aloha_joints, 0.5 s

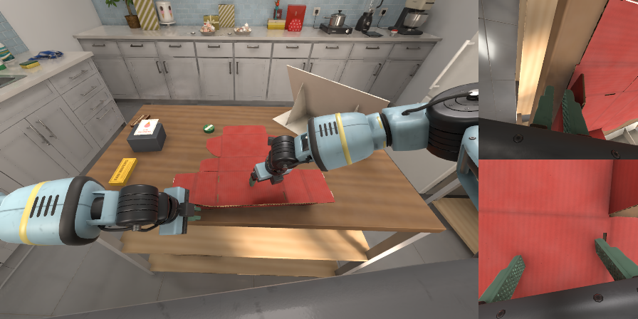R joints 115 30 -125 100 -109 49 -112, 531 -150 17, 32 7 -95, 21 -98 0, 99. L joints 94 44 -101 126 -130 57 -6, 412 92 39, 33 -37 -87, 93 -6 37, 14. Torso joints 473. Base. Head -7 46. Camera 147 -8 534, 69 -8 -72, -11 -99 0
[1.642, 0.774, -1.767, 2.198, -2.275, 0.990, -0.098, 0.13, 2.003, 0.521, -2.176, 1.743, -1.911, 0.859, -1.952, 0.90, 0.473, 0.000, 0.000, 0.000, -0.115, 0.804]

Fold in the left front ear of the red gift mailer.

[1.672, 0.698, -1.735, 2.098, -2.185, 0.990, -0.151, 0.54, 1.987, 0.521, -2.182, 1.730, -1.903, 0.842, -1.973, 0.90, 0.472, 0.000, 0.000, 0.000, -0.115, 0.803]
